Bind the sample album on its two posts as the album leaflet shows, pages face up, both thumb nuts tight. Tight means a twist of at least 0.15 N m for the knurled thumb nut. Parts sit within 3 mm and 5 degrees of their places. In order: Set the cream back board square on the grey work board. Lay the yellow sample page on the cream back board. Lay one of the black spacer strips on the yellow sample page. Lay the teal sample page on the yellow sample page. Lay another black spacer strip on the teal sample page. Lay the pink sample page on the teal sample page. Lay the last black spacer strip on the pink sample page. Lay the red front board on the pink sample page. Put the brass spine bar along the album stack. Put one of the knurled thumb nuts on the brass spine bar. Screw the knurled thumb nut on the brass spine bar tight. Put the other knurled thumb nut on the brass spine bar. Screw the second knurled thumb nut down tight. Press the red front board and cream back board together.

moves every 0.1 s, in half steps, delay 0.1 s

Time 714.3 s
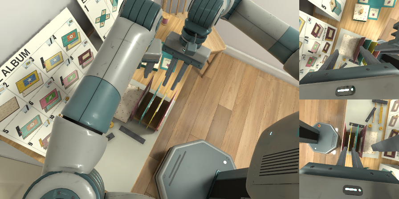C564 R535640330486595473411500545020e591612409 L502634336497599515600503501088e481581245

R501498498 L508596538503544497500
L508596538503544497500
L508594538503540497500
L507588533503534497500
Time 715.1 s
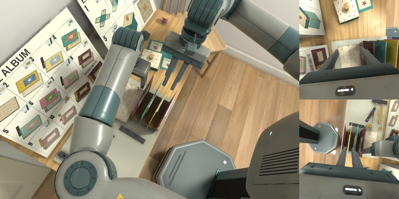C564 R535640330486595473411500545020e591612409 L503665348508599515591499459088e484603254

hold
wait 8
L501498496
hold
hold
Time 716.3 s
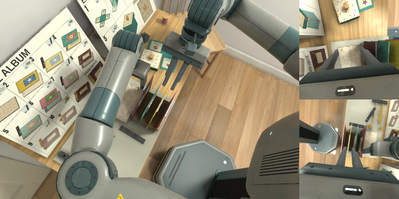C564 R535640330486595473411500545020e591612409 L503667348508599515591499459088e485604254

L501498498
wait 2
L501506498
L499514498502500501500
L499526498
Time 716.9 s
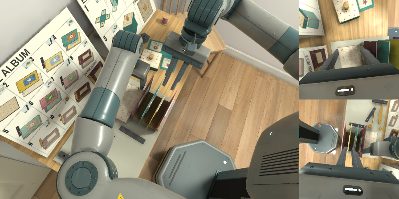C564 R535640330486595473411500545020e591612409 L503668348508599515591500459088e485604254

L499534498
L501532498
L501526498
hold
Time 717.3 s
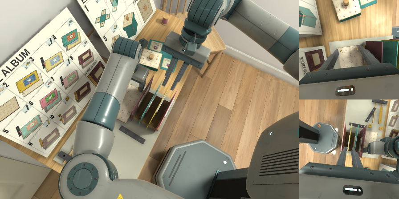C564 R535640330486595473411500545020e591612409 L503673348507598516591500459088e485608253

hold
hold
L501498498500500500483
hold
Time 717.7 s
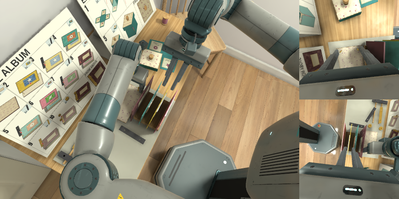C564 R535640330486595473411500545020e591612409 L503675348507598516591500459086e485609253

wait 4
L498498499
L493498502
L483498508
L478498511
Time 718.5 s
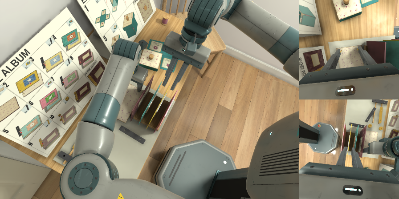C564 R535640330486595473411500545020e591612409 L502675348507598516591500459074e485609253

L480498511
L485498508
hold
hold
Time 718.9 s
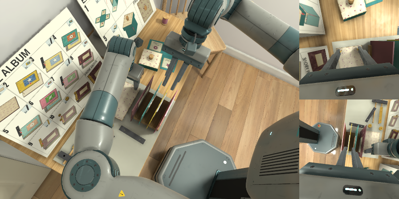C564 R535640330486595473411500545020e591612409 L499675350507598516591500459074e486609255

L501498498
L501498498500500500514
hold
hold
